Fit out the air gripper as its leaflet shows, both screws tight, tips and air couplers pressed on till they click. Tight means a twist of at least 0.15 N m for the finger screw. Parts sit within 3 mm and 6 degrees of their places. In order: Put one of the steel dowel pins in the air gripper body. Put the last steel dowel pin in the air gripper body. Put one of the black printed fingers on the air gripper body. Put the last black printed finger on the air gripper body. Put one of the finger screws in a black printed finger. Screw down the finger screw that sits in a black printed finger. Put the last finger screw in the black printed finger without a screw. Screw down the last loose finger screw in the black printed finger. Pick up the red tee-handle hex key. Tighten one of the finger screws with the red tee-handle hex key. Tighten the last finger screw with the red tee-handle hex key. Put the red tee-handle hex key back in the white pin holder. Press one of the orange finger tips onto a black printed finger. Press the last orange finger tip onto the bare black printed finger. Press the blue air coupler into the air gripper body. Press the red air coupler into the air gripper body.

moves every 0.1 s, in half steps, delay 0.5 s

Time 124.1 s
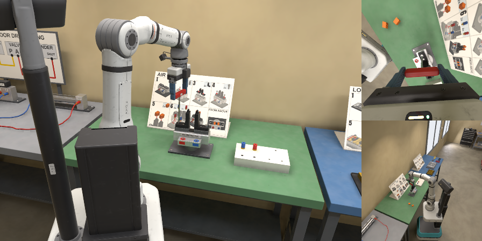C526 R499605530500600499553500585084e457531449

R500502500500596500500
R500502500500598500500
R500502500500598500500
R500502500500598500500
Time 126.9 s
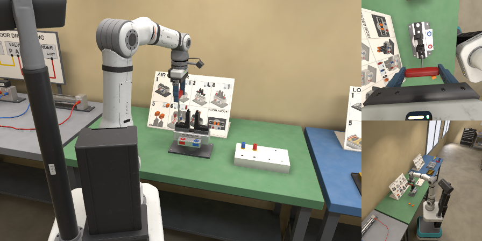C526 R499607530500600500472500404084e457531449

R514476432498412500500
R521484425498396502500
R528486430498394500500
R536492444498394500500
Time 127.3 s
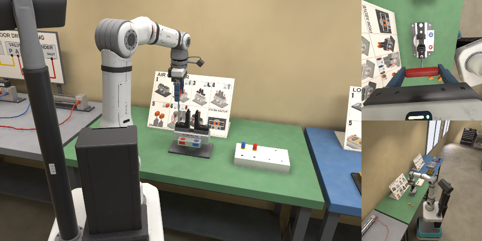C526 R499605529500600501485501401084e456531448

R545496457498394500500
R555498478498392500500
R560500497500392500500
R561502519500392500500
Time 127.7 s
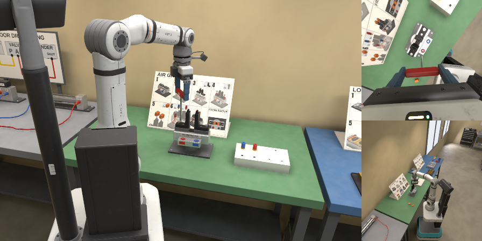C526 R502600516499600500544500410084e452531440

R557506534500392498500
R556510547500394498500
R550512552500400500500
R541514547500420500500
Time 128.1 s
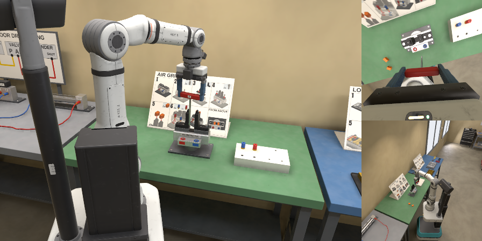C526 R512599508499600500594501465084e451531439

R530516539500442500500
R514512522502468500500
R505506507
hold
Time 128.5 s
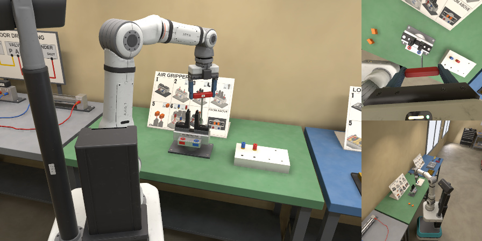C526 R523600516500600499593500538084e459531448

hold
hold
hold
hold
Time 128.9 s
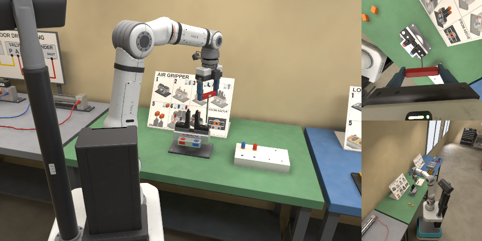C526 R529603523500600500574501568084e466533455

R498506502
R498512502
R498514502
R500512500
R500510500
R500510500500506500500
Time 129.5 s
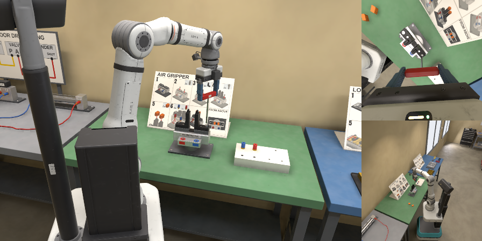C526 R529603522500600500574500568084e466533455

R500510500500536500500
R500510502500572500500
R500508502500592500500
R500502500500596500500
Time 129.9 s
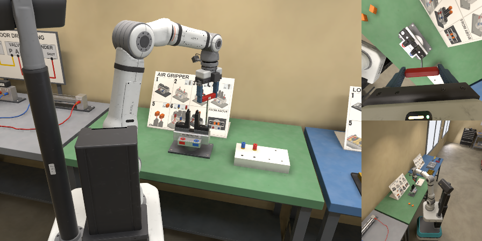C526 R528606523500600500574500568084e467533456

R500502500500598500500
R502502500500598502500
R502502500500598502500
R500502500500598500500
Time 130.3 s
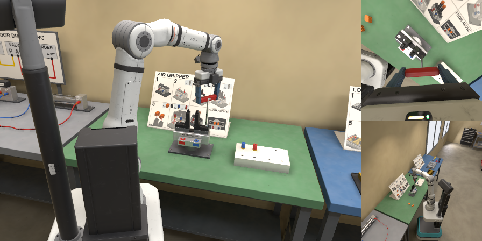C526 R528607523500600500588500548084e467533456

R500502500500598500500
R500502500500596500500
R500502500500596502500
R500502500500594500500
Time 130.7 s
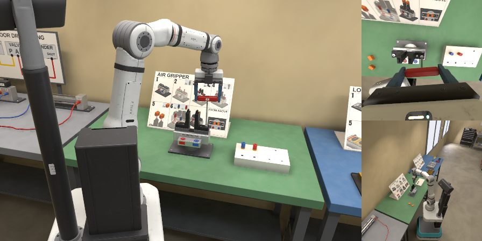C526 R529607523500600500598500482084e467533456

R500502500500584500500
R500502500500570500500
R500502498500562502500
R500502498502560502500
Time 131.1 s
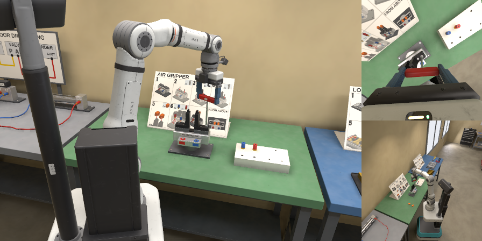C526 R529607523500600500565500424084e467533456

R500502498502560500500
R498502500500560500500
R498502500498560500500
R498502500500558500500
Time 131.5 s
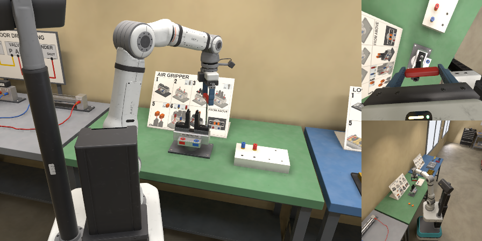C526 R529607523500600500512500401084e467533456

R498502500500540500500
hold
hold
hold
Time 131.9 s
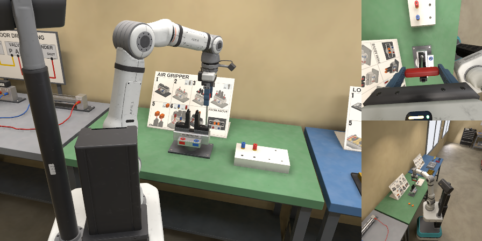C526 R529607523500600501471500404084e467533456

R498500502500494500500
R500496502500484500500
R506478499500482500500
R518462497500482500500
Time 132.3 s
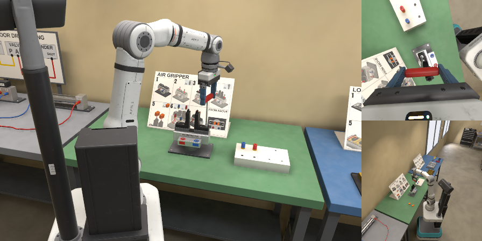C526 R529607522500600501448500415084e467533456

R541464492500476500500
R563480490500466500500
R589496487500452500500
R605506484500440500500
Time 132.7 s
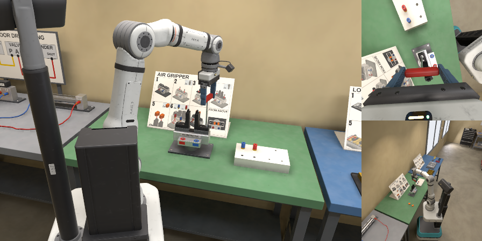C526 R529606523500600500454500411084e467533456

R610516481500430500500
R610524481500424500500
R608528482500420498500
R609530484500418498500
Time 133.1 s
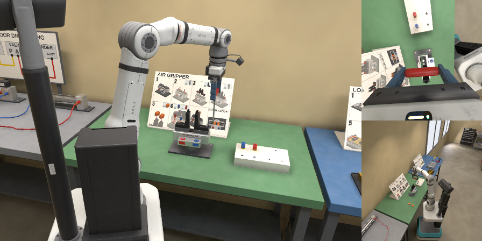C526 R539601521500600500472500404084e470534457

R609534484500416498500
R608538482500418498500
R605542482500422498500
R603546485500426500500
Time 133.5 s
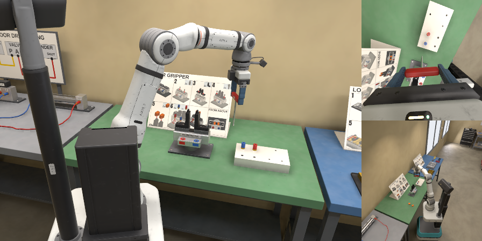C526 R561604518499600501521501402084e484539463

R597552486500434500500
R587556486500442498500
R561550491500458498500
R536540495500472498500
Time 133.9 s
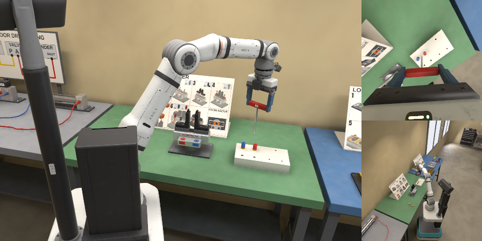C526 R583611514499600500571501430084e501548468

R516524499500486498500
hold
R500500500
hold
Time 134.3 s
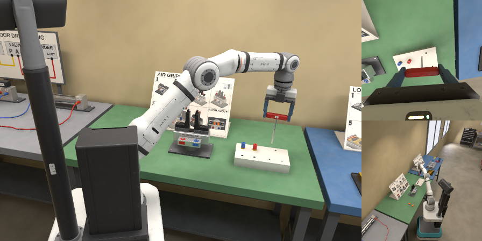C526 R602621512499600500595501467084e517562471

hold
hold
hold
R500506500
R500512500
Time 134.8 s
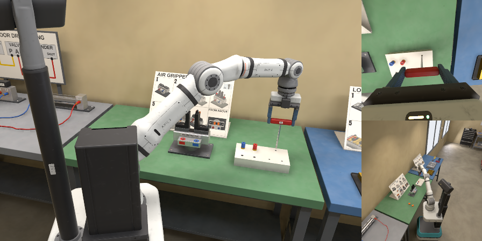C526 R605626511500600500597500476084e521566472

R500514500
R500512500
R500510498
R500510500
R500506500
hold
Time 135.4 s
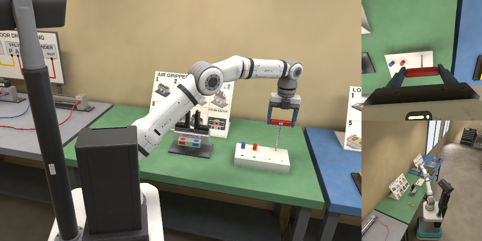C526 R605627511500600500597500476084e521566472

hold
hold
R500512500
R500524500
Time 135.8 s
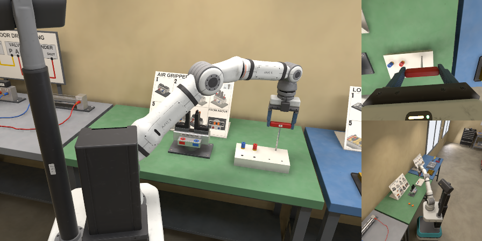C526 R605630511500600500597500476084e521566472

R500532500
R500528500
R500520500
R500512500
hold
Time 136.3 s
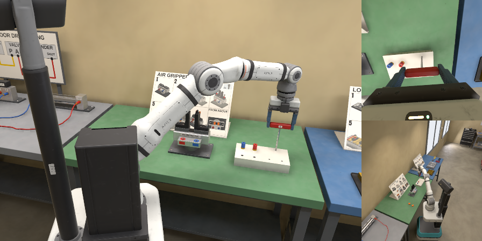C526 R605631511500600500597500476084e521566472

hold
hold
R500500500500500500515
hold
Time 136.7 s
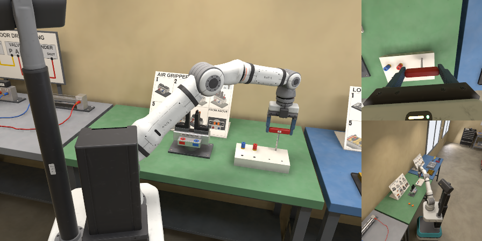C526 R605637511500600500597500476084e522567472

hold
hold
hold
hold
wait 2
